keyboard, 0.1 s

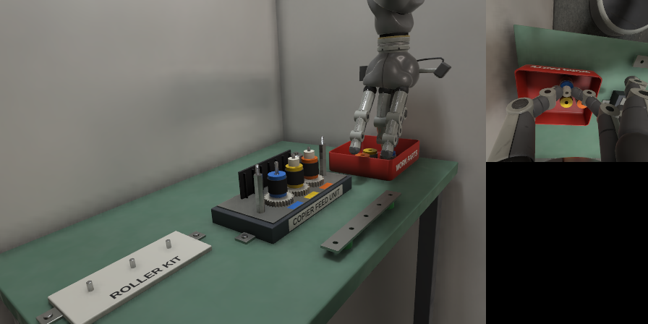R 290 207 746, -3 100 -4, -62 -5 -78, 13, tips 0 -19 175, 30 109 169, 0 17 177, -30 110 168. Camera 276, -3 30 96, 100 9 0

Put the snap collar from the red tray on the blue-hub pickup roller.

> a2 r17 s2 q4 x13 index 0 -3 1 ring 0 -2 2
